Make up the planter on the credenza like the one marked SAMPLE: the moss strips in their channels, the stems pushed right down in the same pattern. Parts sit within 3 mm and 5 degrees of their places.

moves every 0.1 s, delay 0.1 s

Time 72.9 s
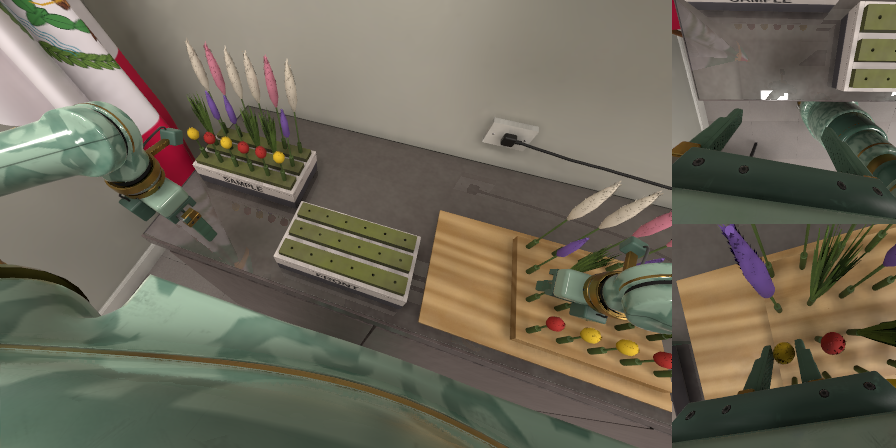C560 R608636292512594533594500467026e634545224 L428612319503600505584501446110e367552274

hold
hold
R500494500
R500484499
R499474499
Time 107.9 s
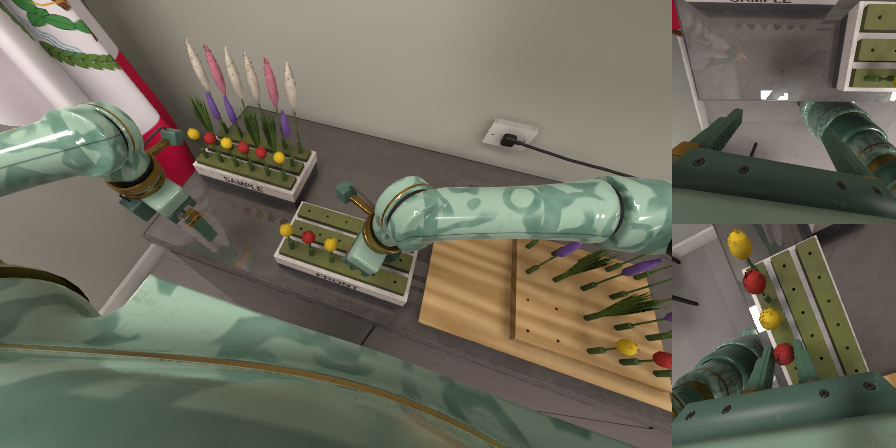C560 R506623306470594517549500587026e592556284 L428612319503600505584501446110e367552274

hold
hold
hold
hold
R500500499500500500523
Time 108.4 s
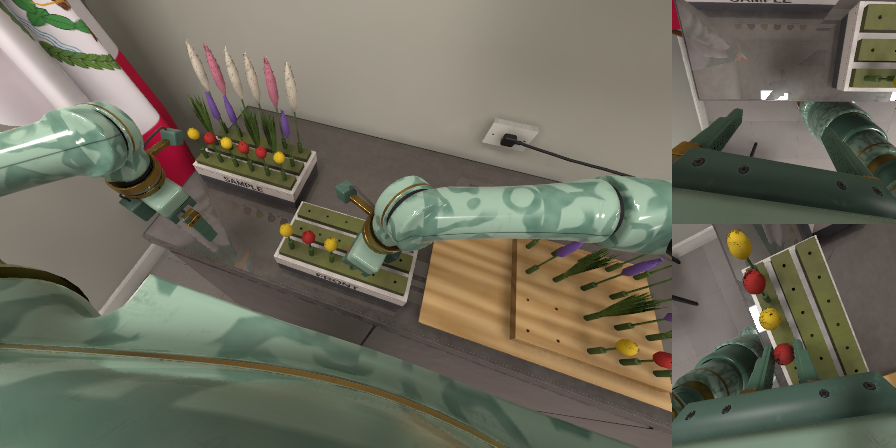C560 R506623306471594517549500587026e592556284 L428612319503600505584501446110e368552274

hold
hold
R500499500
R502499499
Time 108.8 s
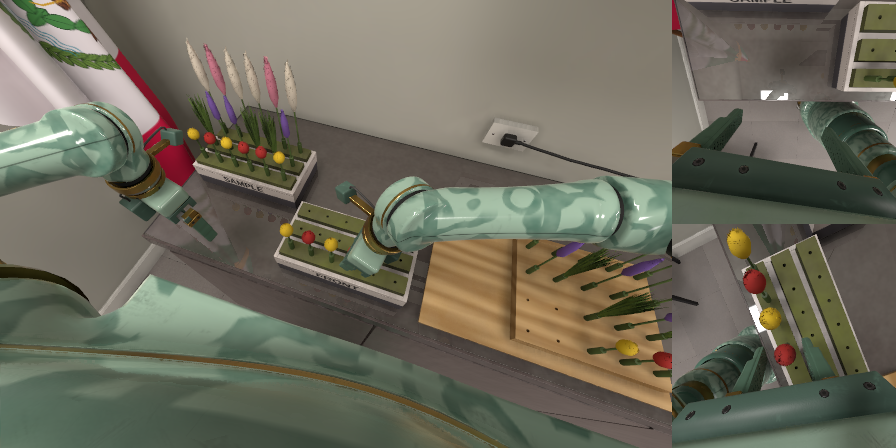C560 R506623306471594517549500587049e592556284 L428612319503600505584501446110e368552274

R509499496
R519498492500501500500
R532497487500503500500
R542497483500505500500
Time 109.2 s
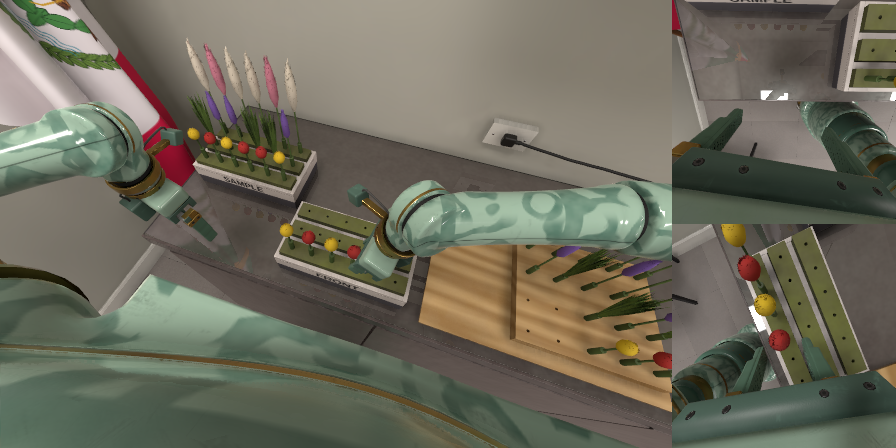C560 R512622303471594517550500586049e597555282 L428612319503600505584500446110e368552274

R548498483500507500500
R551499484499509500500
R552499485499511500500
R552498487500513500500
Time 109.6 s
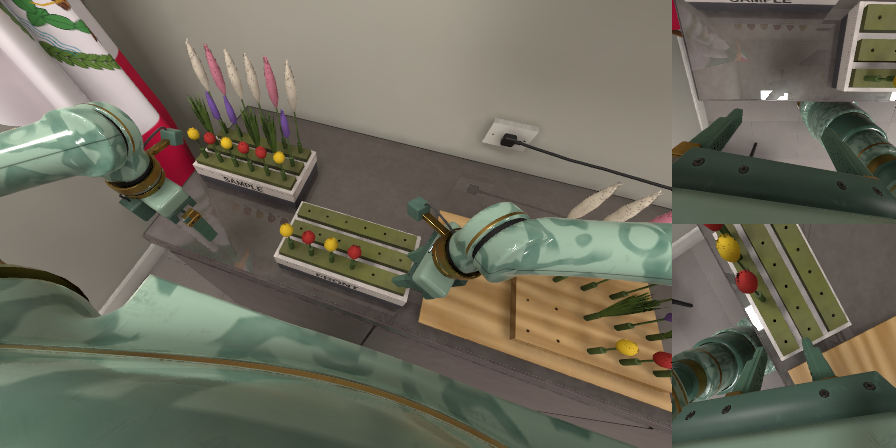C560 R534621296473594520560500580049e614553268 L428612319503600505584500446110e367552274

R552497487500514500500
R552497487500515500500
R551496487500516500500
R551495487500517499500
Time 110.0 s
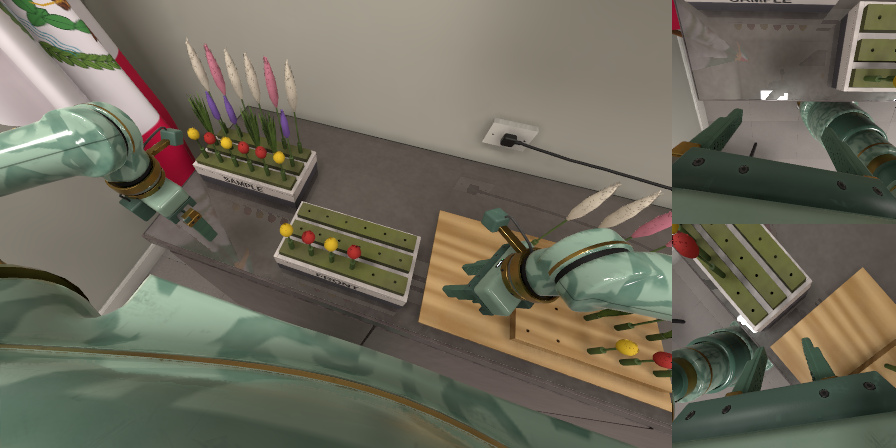C560 R557620291477594526576500565049e629549245 L428612319503600505584500446110e367552274

R551495486499518499500
R551495484499518500500
R549495483500517500500
R550496482500517500500
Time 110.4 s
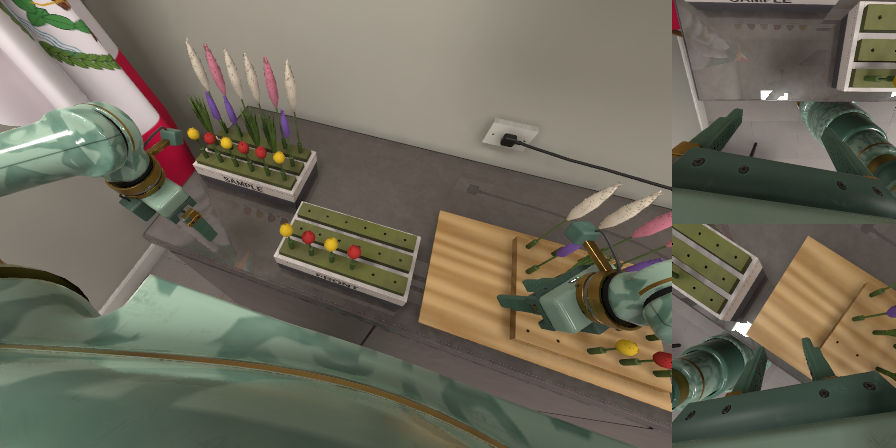C560 R579617284485594531591501542049e635544220 L428612319503600505584500446110e367552274

R550497481500517500500
R550498481500517499500
R550498481500517499500
R550499481500517500500
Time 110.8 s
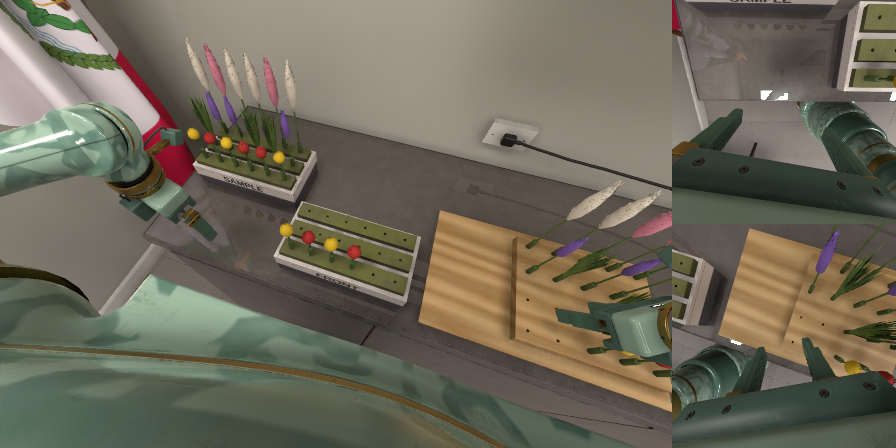C560 R601616276494594534599500517049e633538198 L428612319503600505584501446110e367552274

R550500481500517500500e489495470
R550501481500516500500e489498475
R550504482500516500500e491498481
R550509482500516500500
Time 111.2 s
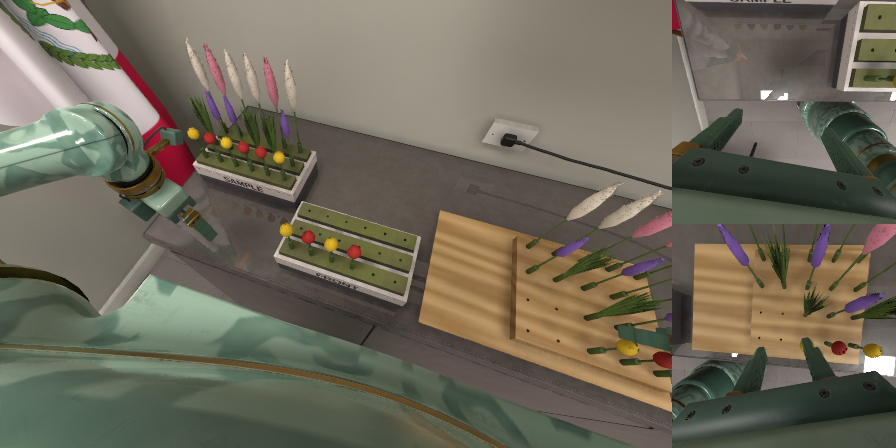C560 R624617268502594534600501491049e628536184 L428612319503600505584501446110e367552274

R544517485500515500500
R537524488500513499500
R526532492499509499500
R514535496499506499500
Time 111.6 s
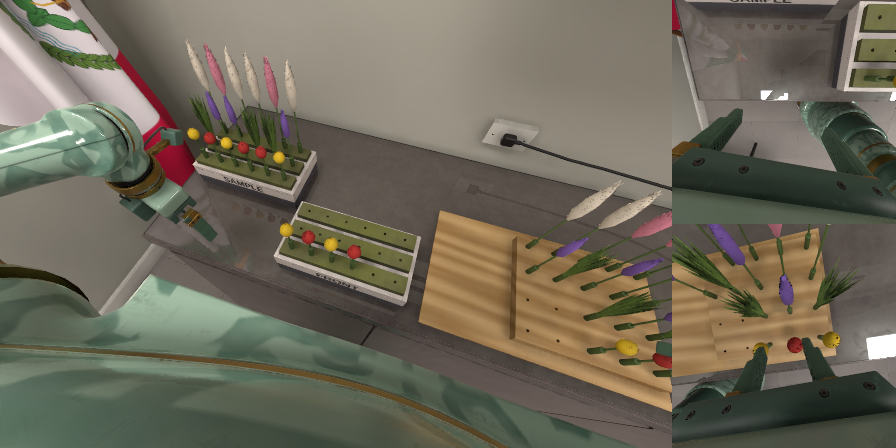C560 R642625262510594533596501471049e627535182 L428612319503600505584501446110e367552274

R506529499500503500500
R501519500
R499509500
hold
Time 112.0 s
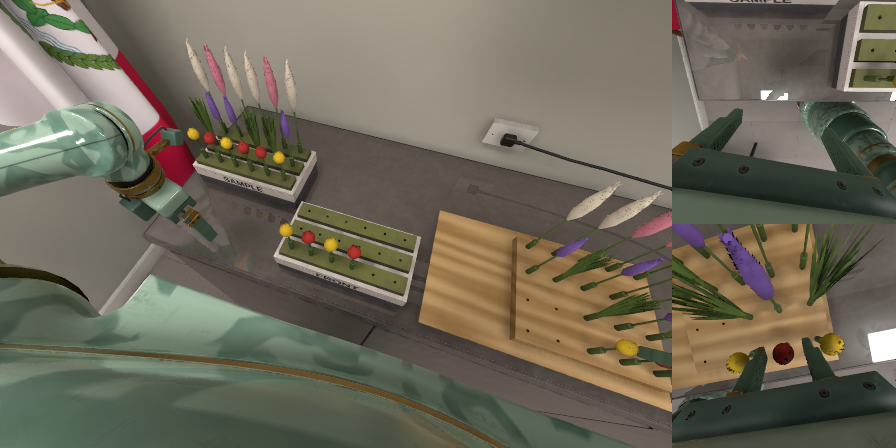C560 R645637261511594532594501467049e630537189 L428612319503600505584501446110e367552274

hold
hold
R500500500500500500472
hold
hold
